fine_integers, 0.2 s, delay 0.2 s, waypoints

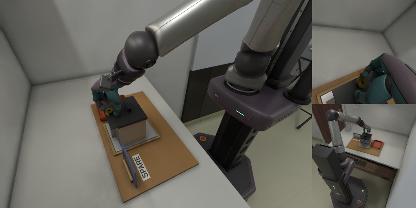R 583 -88 896, 0 0 -100, 58 -81 0, 21, tips 15 22 124, 15 72 126, 6 44 74, -10 40 66, -22 39 60. Camera 658 313 1240, -40 -66 -63, -87 50 3
58300,-8800,89629,29903,9564,-39,2124,1488,2157,12408,1520,7198,12559,609,4364,7414,-1001,4024,6606,-2171,3911,5958

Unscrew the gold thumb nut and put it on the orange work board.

58305,-8811,89437,29768,9953,-62,1400,1488,2657,12408,1520,6598,12559,600,4378,7507,-1019,4053,6607,-2144,3909,5913
